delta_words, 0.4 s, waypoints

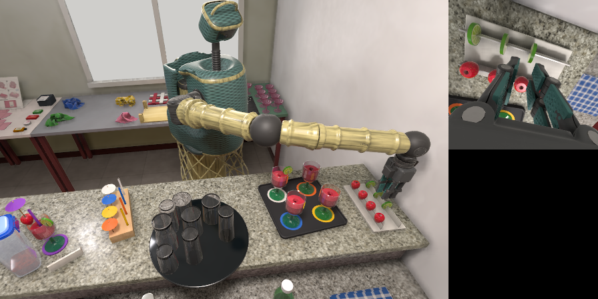R 609 741 672, -1 100 2, 12 2 -99, 24. Base. Camera 1954, -2 61 79, 100 2 0

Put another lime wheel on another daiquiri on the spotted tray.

R right 30 down 27 near 7 tipnear 1 B500500500
